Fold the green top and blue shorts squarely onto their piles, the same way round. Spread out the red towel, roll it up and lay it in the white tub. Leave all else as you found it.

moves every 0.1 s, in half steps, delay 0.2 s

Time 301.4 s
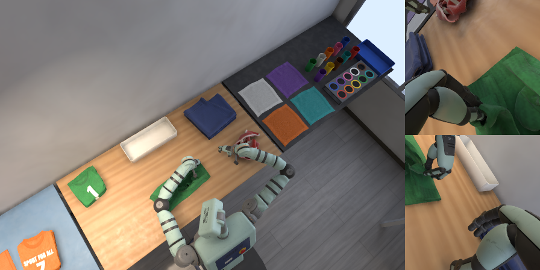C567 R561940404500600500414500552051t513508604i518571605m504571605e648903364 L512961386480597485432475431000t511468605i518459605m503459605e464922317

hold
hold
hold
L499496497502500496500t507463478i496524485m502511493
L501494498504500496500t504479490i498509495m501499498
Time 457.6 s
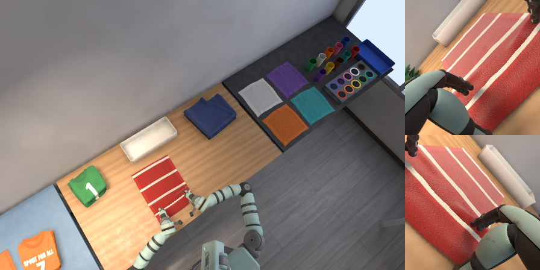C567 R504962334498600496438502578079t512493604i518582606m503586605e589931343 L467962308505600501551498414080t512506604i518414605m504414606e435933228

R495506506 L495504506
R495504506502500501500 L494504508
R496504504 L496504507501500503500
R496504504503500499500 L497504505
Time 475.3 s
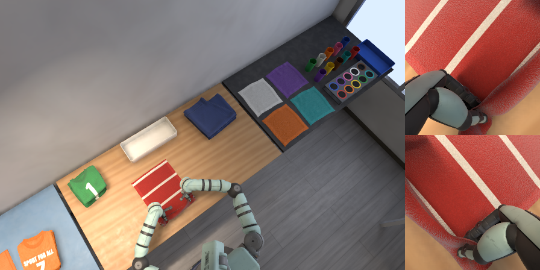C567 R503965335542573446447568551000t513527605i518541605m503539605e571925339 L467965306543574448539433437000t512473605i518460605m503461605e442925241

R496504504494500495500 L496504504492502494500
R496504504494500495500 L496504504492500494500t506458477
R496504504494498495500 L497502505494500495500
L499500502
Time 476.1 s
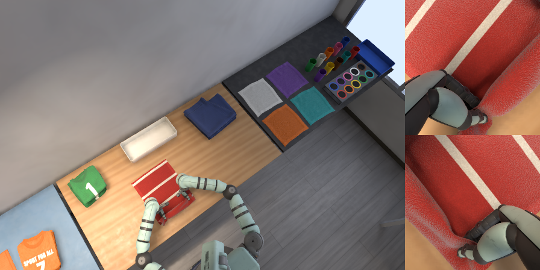C567 R501967337547566441451575545000t513527605i518541605m503539604e566926337 L466967308548566442534426443000t512474605i518460605m503461605e445926245

hold
R504494497511502510500t504537481i497480489m501493495 L501494498512498508500t505462481i497521488m502509494
R504490497523502521500t502518493i499499499m500507500 L502492496525498517500t502481493i499500499m500494499
R504488496526502524500t500493499i500519501m500523501 L504488493528498521500t501506499i500480502m500481501e481516470
R504488496526502524500t500483499i500524500m500526501e536520509 L503488495528498521500t500517499i500474500m501475500
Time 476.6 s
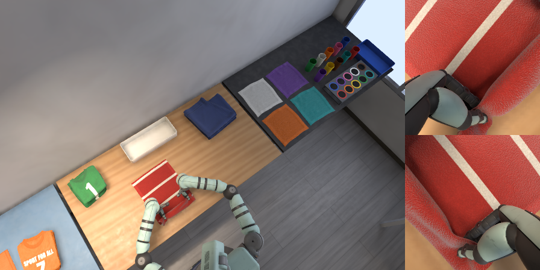C567 R501967337545569443449572547000t513527605i518541605m503539604e568926338 L466967308546569445536428440000t512474605i518460605m503461605e444926244

R504490496526502524500t500478500i499521499m500522500 L502490496528496521500t501521499i500476498m502479499
R503492495526504524500t500486500i500514499m500511500 L504492497528496521500t500514500i500486499m501487500
R502492496526504524500t500495500i500506500m500504500 L504492496529498519500t500505500i500496499
R504490496527502522500i500502500 L504492493529498519500
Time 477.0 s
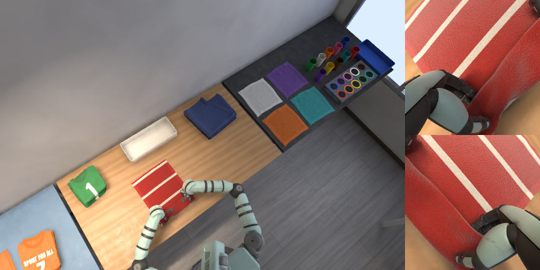C567 R502965337529586459438550561035t513515605i518562606m503564605e577929341 L466965308535586463548450428035t513485604i518436606m503438605e439928236

R505490494527502522500t500501500 L503490495528498521500t500499500i500501500
R504492496523502521500 L503492495526498520500
R500496500513502513500 L503496499516498513500
R496498503 L498498504
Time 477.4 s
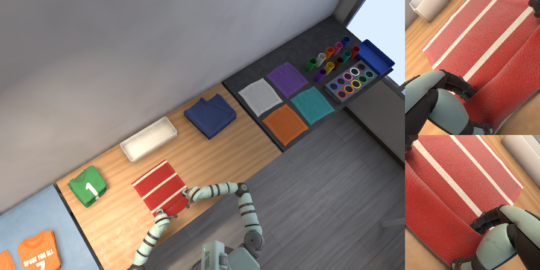C567 R501964337512597477433524570045t513510605i518568605m503568605e585931342 L466964308521596484555475420045t513490604i518432605m504432605e436930230

R496498503501500498500 L496500504
R496498503 L496500504
R496498503 L498498504497500501500
R496500503 L498498504
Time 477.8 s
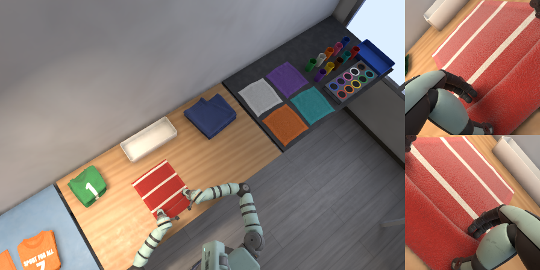C567 R501964338506598483432516572044t513511605i518568605m503568605e586932342 L465964309515598491557483419045t513489604i518432605m504432605e435931229

R497500505503500499500 L498498504
R497498505 L498498504
R496498503 L497498505501500503500
R496498503504500502500 L497498505503500504500
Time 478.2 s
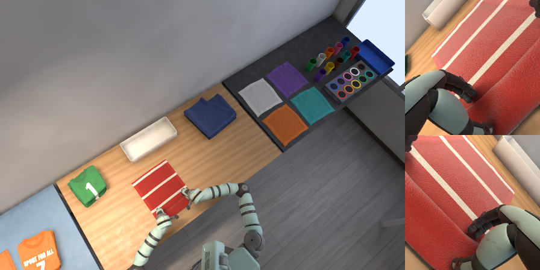C567 R500965339507598484432516572044t513511605i518568605m503568605e585932342 L464965310515598489557483420045t513489604i518432605m504432605e436931230

R499496502512500508500 L499496502511500510500
R500492500519502516500 L498492499520500517500
R498490499523502521500 L500490500524498519500
R500492500522502518500 L500490500522498518500
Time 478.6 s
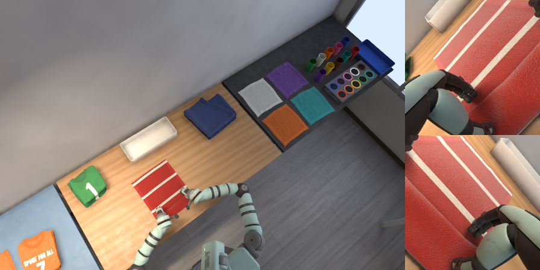C567 R499965340503599490432509573044t513511605i518568605m503568605e586934342 L463965311509599495558491419045t513489604i518432605m504432605e436932229

R500494500512500511500
L501498498504500502500
hold
hold
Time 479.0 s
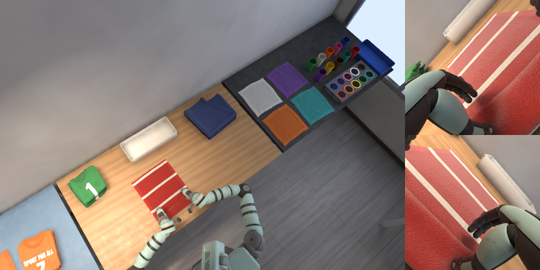C567 R498964341492600502433493574044t513511605i518568605m503568605e589936342 L462964312499600507559506419045t513489604i518432605m504432605e435934228

R497496496496500498500t500503500i500497500m500497500 L504494502499500497500t500497500i500503500m500503500
R496494496492500498500t500505500i500495500m500495500 L504494504497500492500t500495500i500505500m500505500
R494494495490500497500i500495500m500495500 L504494506496500489500i500505500m500505500
R493496496488500496500t500504500i500495500m500495500 L504494506496500491500t500496500i500505500m500505500
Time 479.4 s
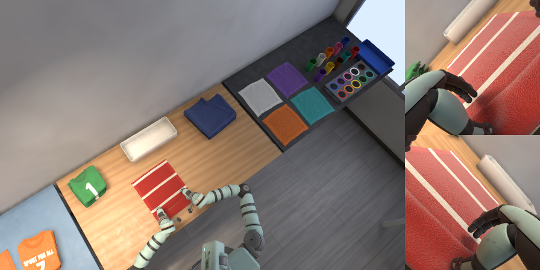C567 R498964341492600501432494574043t513511605i517567605m503567605e588936342 L463964312500600507559506419044t513489604i518433605m504432605e435934228

R493496496488500496500t500504500m500498500 L504494504496500491500t500497500i500502500m500502500
R495496497490502497500t501514497i500491498m500495499 L504496504496500491500t501486497i500509498m500505498
R497500496494502499500t500501500i500498500m500499500 L504500502496500494500t500501500i500501500m500501500
R499504497496500498500i500501500 L503504499497500496500t500491498i500506499m500504499
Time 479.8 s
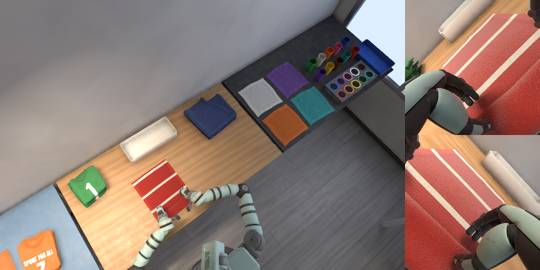C567 R496964340495600493432502574032t513517605i517561605m503562605e586935342 L463963314508600504559499419033t513484604i518438605m504438605e436933230

R501504498 L501506498t499505501i500497501m500499501
R501504498498500499500 L501506498498500499500
R501506498498500499500 L501506498496500498500
R503506499499500497500 L501504498
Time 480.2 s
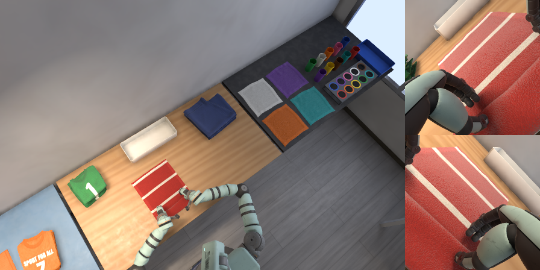C567 R495965340496599489433505574029t513519604i517560605m503560605e585935341 L464965314511599502559495419022t513477603i518443604m504441605e436934230

R502504501499500497500 L501504498498500499500
R501504498498498499500 L501504498
L501502498
hold
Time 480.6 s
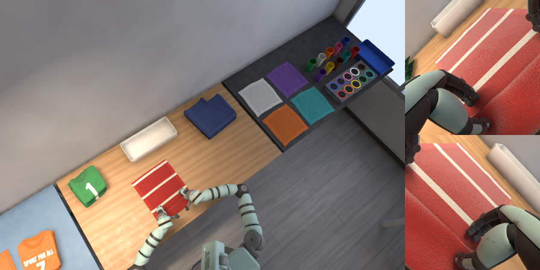C567 R495967340498599488433507574030t513518605i517560605m503560605e585936341 L464966314512599500559492419029t512482604i518440605m504440605e436934230

Rt499500500
hold
Rt499503500i500498500m500497500 Lt500498500i500502500m500503500
R503498499498502499500t500505500i500496500m500495500 L504498497498500499500t500495500i500505500m500505500
R504498497496502498500t500505500m500495500 L504498496497502496500m500505500
R504498497t500505500i500496500m500495500 L504498496497502496500t500496500i500505500m500505500
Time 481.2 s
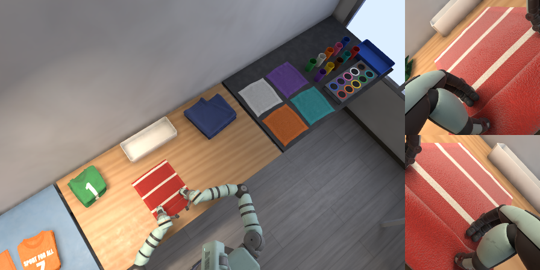C567 R495967340498599487432508573029t513518605i517560605m503560605e585936341 L464967314512599500559492419029t512482604i518440605m504440605e436935230

R504498496499498497500t500505500i500496500m500495500 L503498495496500498500t500496500i500505500m500505500
R504498496t500505500i500496500m500495500 L504496493i500505500m500505500
R504496496498500499500t499505500i500496500m500495500 L504496493498500499500t500497500i500505500m500505500
R505496494t499505500i500496500m500495500 L504496496t500497500i500505500m500506500
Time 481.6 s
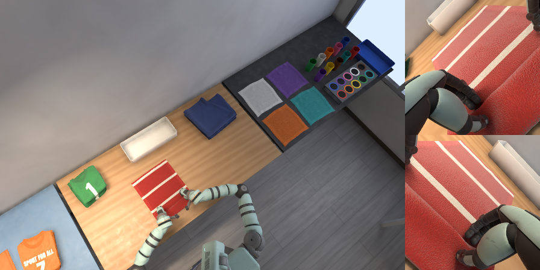C567 R496967339500599486433511573017t513524605i517554605m503553605e585936341 L465967313515599497558489419016t513476604i518447605m504448606e436934230

R505498494498500499500t499506500i500496501m500494500 L504496496498500499500t500497500i500505500m500506500
R504498496497500496500t500506499i500496500m500494499 L505496494496500498500t500496500i500505500m500506500
R504496496t500507500i500494500m500494500 Lt500496500i500506500m500506499
R504498493498500499500t500507499i500493499m500493499 L503498495499500497500t500496500i500506499m500506499
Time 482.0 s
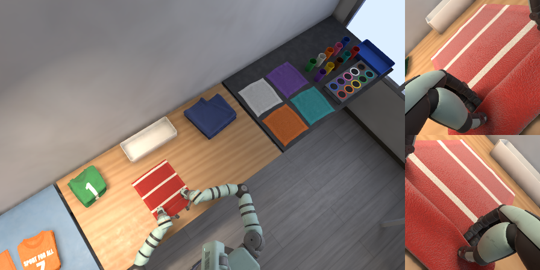C567 R497967338501599484433512573009t513528605i517551606m503548606e585935341 L465967313515599496558488419008t513473604i518452606m504453606e436934230

R505498494498500499500t500507499i500493499m500493499 L504496493t500495500i500507498m500506499
Rt501503499i500492499m500493499 L503496495498500499500t500493499i500506498
Ri500492498m500497498 Lt501490497i499507498m500504498
R501498498 L503498499t502475490i497516493m501509495
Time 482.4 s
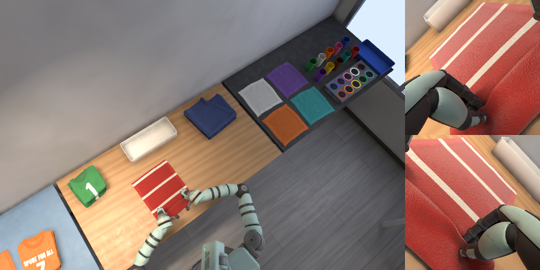C567 R498967338502598483433514573003t512530606i518547606m503544607e585935342 L466967312517598494557486419003t513472605i518457606m504458606e436933230

Rt502514496i499494498m501494497 Lt504464481i496524487m501513492
Rt503528489i498486493m502489495 Lt505462478i496525485m500514491
Rt505539479i497477487m502485492 Lt505462478m499514491
Rt507542476i498475485m502485491 Li496525485
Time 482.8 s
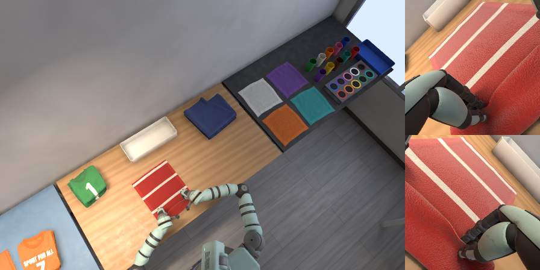C567 R498967338502598483433514573003t512528606i518544606m503542606e585935342 L466967312517598494557485420000t513471605i519459605m506459606e436933230

hold
Ri498476486m502485491
hold
R502496496 L502494496
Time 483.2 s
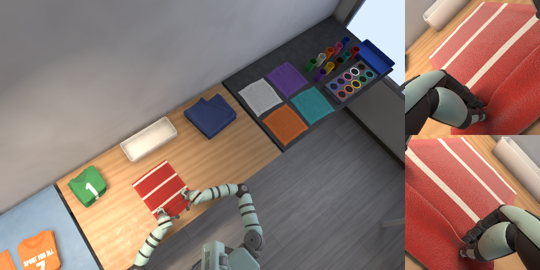C567 R498967337502598483433514573000t512530606i518543605m504541606e585935342 L466967312517598494557485420000t513470605i518458605m504460606e436933230

R505492494498498499500 L504490493499500497500
R508488493496498498500 L507488490
R508486493496498498500 L507486490496502498500
R509486491496500498500 L507486490496502498500
R509486491496500498500 L507486490497500496500
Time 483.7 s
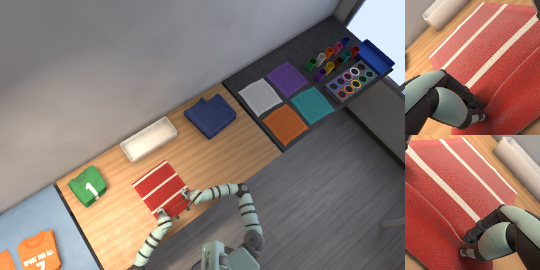C567 R499966337503598481433516572000t512530606i518543605m503542606e586934342 L467966310518598493557484420000t513470605i518458605m504460606e436932230

R509488491496498496500 L508488488496500496500
R508490488492498494500 L509488487494502495500
R509490487490498493500 L509490487490502493500
R512490486491498491500 L511492488488502492500
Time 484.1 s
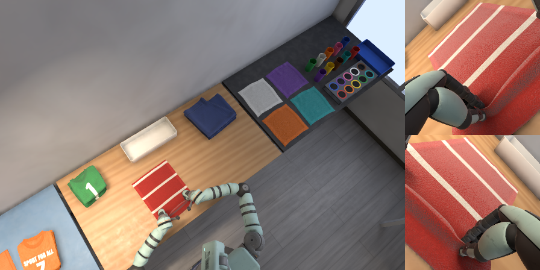C567 R500964335506597478433520571000t512530606i518543605m503542607e586932342 L468964308521597490556480420000t513470605i518458605m504460606e435930230

R512492486491498491500 L512492486490502493500
R512492486489498490500 L512492486490500493500
R511492488489500490500 L511490488490500493500
R511492488491500491500 L511490488490502493500
